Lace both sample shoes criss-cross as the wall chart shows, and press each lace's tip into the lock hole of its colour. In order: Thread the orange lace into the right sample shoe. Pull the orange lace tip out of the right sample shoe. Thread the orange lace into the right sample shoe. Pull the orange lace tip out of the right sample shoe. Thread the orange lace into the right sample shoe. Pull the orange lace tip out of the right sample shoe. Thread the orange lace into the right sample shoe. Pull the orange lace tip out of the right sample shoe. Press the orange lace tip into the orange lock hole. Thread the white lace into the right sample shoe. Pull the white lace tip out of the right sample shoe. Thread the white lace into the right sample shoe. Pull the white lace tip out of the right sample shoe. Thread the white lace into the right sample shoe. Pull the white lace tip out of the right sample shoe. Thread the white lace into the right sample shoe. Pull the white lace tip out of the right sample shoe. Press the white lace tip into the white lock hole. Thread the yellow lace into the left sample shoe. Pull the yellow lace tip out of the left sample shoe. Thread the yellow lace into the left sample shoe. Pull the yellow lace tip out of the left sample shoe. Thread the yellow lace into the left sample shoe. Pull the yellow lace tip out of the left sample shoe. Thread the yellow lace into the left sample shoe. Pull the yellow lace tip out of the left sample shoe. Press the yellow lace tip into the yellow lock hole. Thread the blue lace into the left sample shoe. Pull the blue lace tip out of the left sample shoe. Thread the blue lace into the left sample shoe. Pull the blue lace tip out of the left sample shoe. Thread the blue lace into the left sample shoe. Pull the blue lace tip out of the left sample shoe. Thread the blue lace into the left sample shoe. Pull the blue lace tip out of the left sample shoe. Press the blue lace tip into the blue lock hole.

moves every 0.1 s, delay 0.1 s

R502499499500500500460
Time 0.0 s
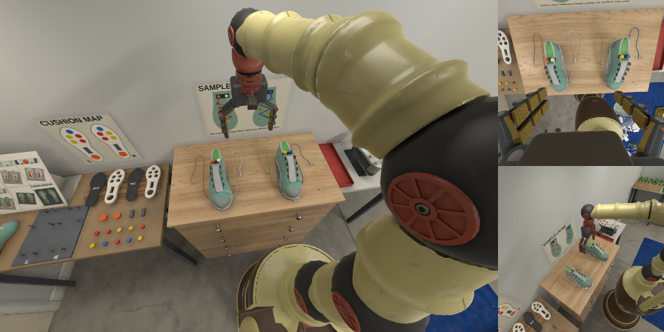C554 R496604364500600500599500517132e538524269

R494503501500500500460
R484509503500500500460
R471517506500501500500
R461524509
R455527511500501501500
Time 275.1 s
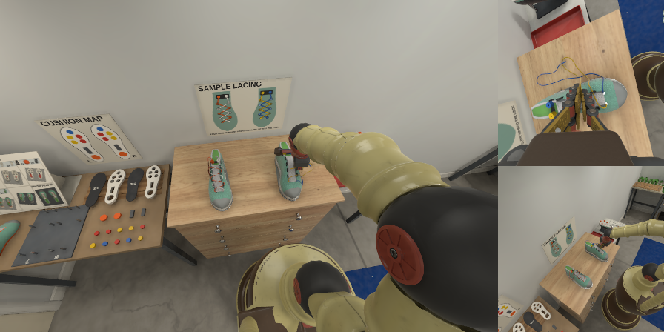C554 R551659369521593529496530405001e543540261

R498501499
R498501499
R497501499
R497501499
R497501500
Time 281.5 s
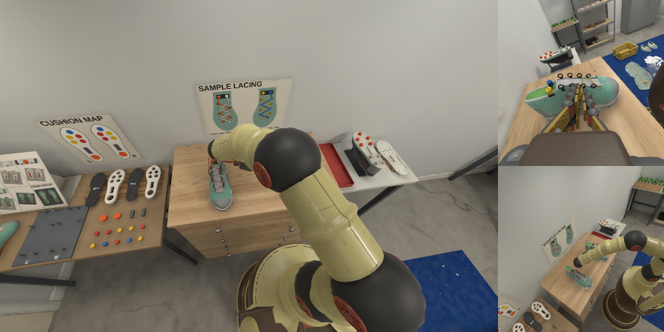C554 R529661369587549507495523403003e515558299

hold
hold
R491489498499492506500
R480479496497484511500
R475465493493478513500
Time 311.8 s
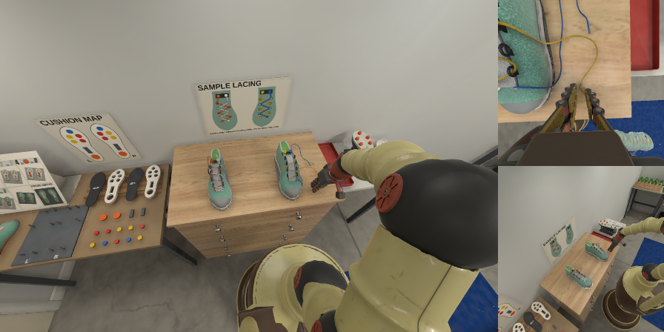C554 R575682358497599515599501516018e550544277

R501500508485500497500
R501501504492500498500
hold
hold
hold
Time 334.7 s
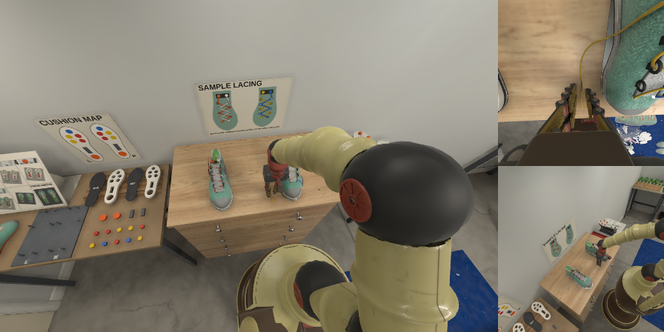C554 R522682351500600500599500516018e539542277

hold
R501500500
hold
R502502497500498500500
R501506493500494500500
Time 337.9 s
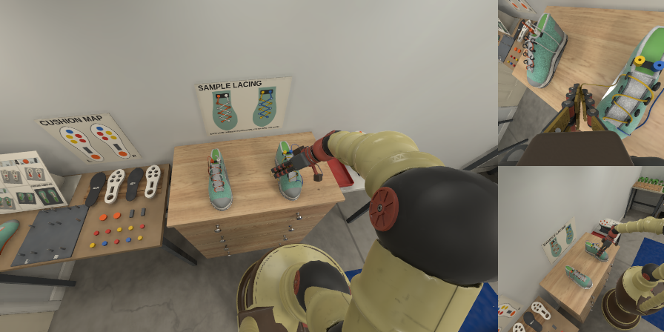C554 R528657364438576518564536568002e548544271

R514479525520488522500
R514481525521489522500
R515483525522490522500
R515483525523492522500
R514484525523494521500
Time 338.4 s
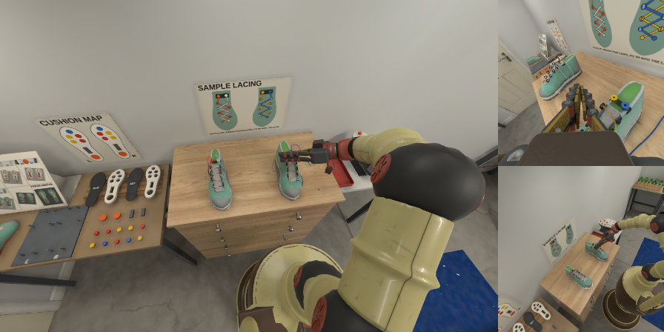C554 R535647377411539525536524590002e560554289

R514490525519496518500
R513498524515498514500
R511506520508499509500
R508511515503500504500
R505509508
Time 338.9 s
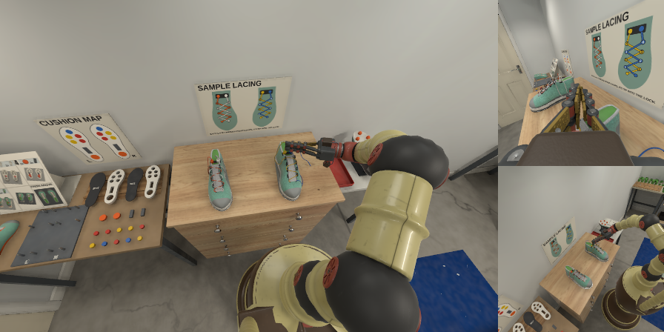C554 R541646388405514527528510595002e570567303

R503505502
hold
R501501499
hold
hold
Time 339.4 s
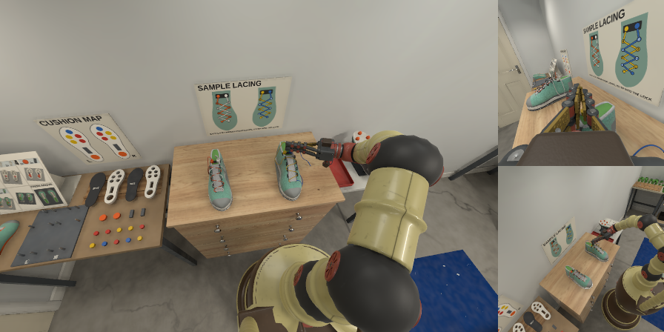C554 R541648389405514527529510595002e571568304

hold
hold
hold
hold
hold
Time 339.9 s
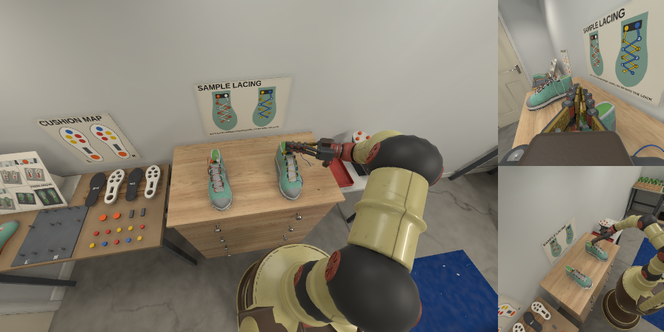C554 R541648389405514527529511595002e571568304

R501498499
hold
hold
hold
R502499499
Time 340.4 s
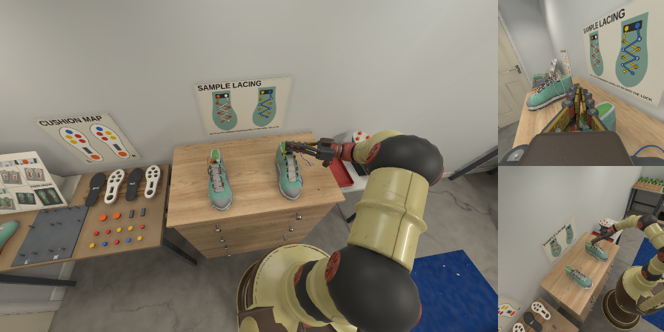C554 R541648389405514527529511595002e570567304

hold
hold
hold
hold
hold
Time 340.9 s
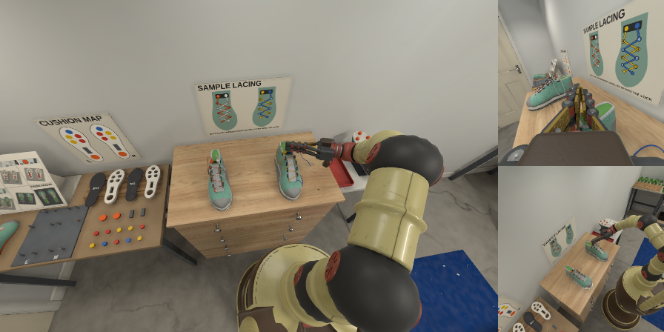C554 R541648389405514527529511595002e570567304

hold
hold
hold
hold
hold
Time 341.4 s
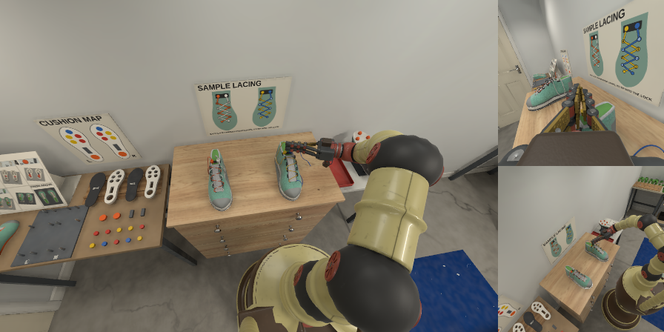C554 R541648389405514527529511595002e570567304

R502500499
hold
R502502498
R502502498
R501504499
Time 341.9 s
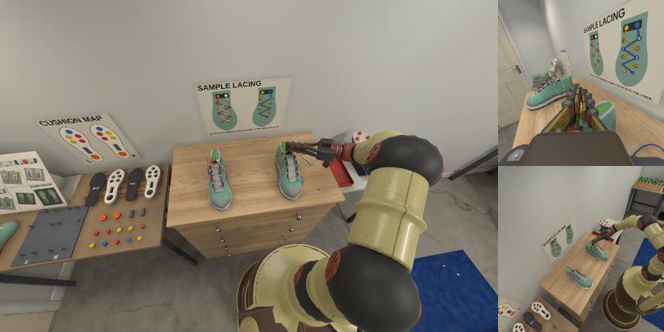C554 R542649388405514527529511595002e571568304

R501504500
R501504499
R502503499
R502503499
R502503499
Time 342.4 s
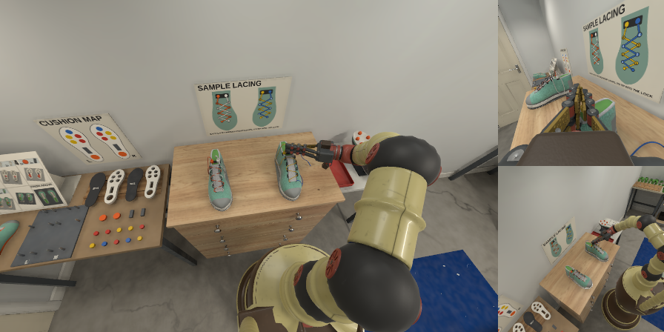C554 R542651389405514527529511595002e571569305

R501503499
R501503499
R502502499
R502502499
R502502499
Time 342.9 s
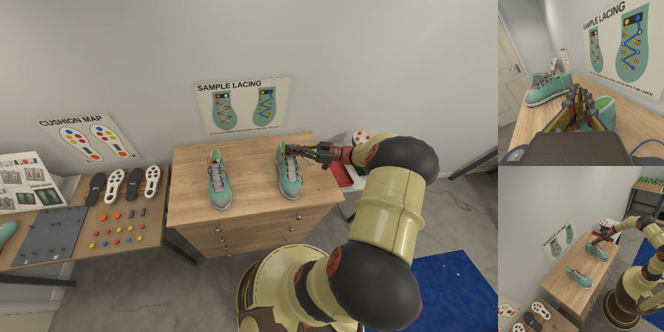C554 R542653388405514527529510595002e572570306

R501502499
hold
hold
hold
hold
R501499499500500500500
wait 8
R501499499500500500516
hold
hold
hold
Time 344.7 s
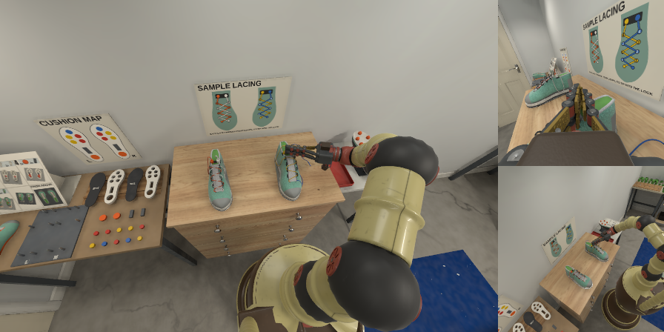C554 R542653388405513527529510595002e572570306

hold
hold
hold
hold
R507497498500500499500
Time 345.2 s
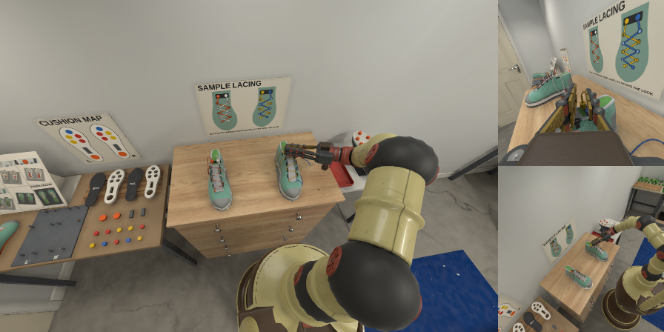C554 R542653388405513527529511595018e572570306

R516494495498500498500
R522488493493501494500
R518481494485502487500
R512476496479504481500
R507476499477506478500
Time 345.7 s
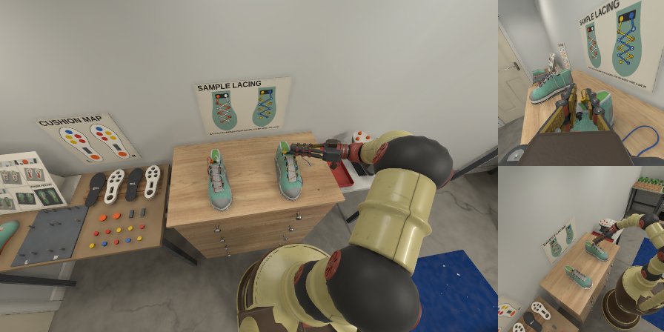C554 R548648386408529527533520592018e569560298

R507479500477508478500
R508482503477510478500
R509485505478511477500
R510489507479512477500
R510492508481514476500
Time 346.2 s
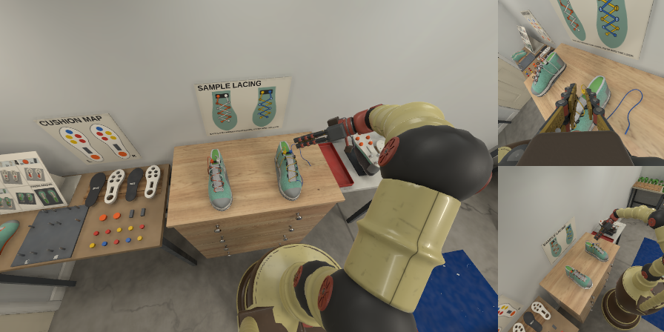C554 R552639388433571519559536572018e558546289

R511495510483515476500
R511496511484516476500
R511499512485517475500
R512504514487518475500
R516513516490517475500
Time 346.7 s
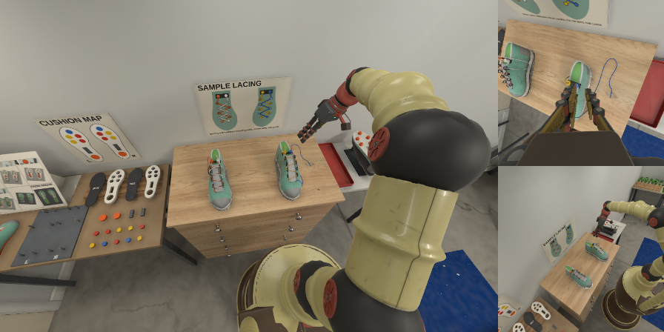C554 R557637394474596508588521542018e551542293

R520526517492514480500
R523540519495509487500
R525550519498505494500
R524554517
R520551513
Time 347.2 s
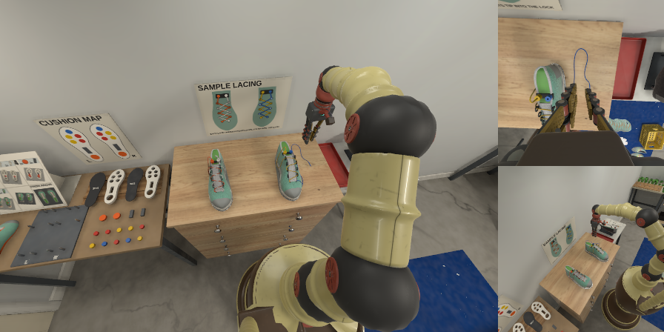C554 R568655404500600500597500524018e553551309

R514546507
R507539503
R503533500
R502525499
R501515498
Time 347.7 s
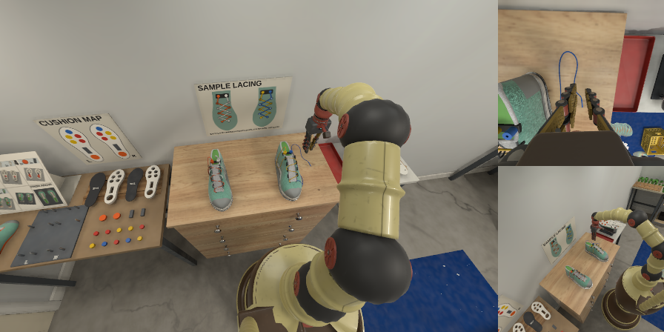C554 R572675407500600500597500524018e556558317

R501506498
R501502498
hold
hold
hold
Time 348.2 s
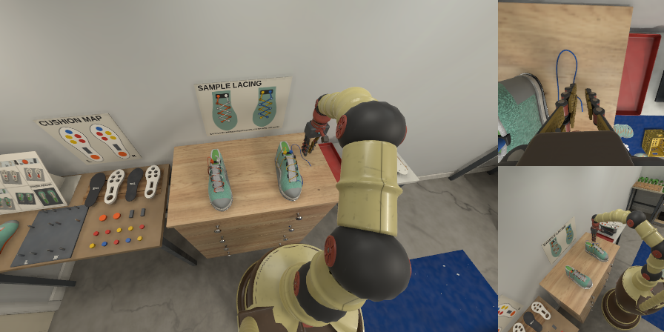C554 R572678407500600500597500524018e556559317

R502504493500493500500
R502508487500486500500
R502510482500483500500
R502509483500484500500
R502510486500487500500
